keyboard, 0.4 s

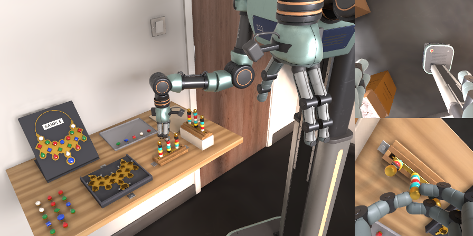R -94 646 988, 0 100 0, -16 1 -99, 0, tips 0 -11 130, 12 14 132, -12 -3 126. L 163 244 427, 0 100 0, -29 0 96, 126, tips 0 75 145, 12 -74 147, -12 -74 147. Base. Camera 739, -4 49 87, 100 8 0

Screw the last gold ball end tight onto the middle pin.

R> d1 w1 e12
